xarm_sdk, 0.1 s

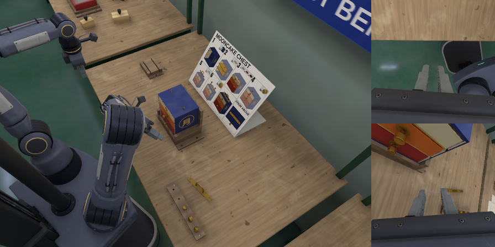R 384 -119 134, 35 -59 -73, 4 -77 64, 29. L 363 270 260, 0 0 -100, -42 -91 0, 16. Base. Camera 27 -556 1023, 44 36 -82, 64 -77 0
right.set_servo_cartesian([383.9, -119.3, 134.0, 139.0, -14.0, 15.1])
right.set_gripper_position(226)
left.set_servo_cartesian([362.6, 269.8, 260.2, -179.8, 0.0, -24.7])
left.set_gripper_position(125)
base.move(0.0, 0.0, 0.0)

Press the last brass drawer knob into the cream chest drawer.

right.set_servo_cartesian([369.0, -153.1, 127.3, 143.2, -4.9, 15.9])
left.set_servo_cartesian([362.6, 269.6, 260.2, -179.7, 0.0, -24.7])
base.move(-0.1, 0.1, 0.0)
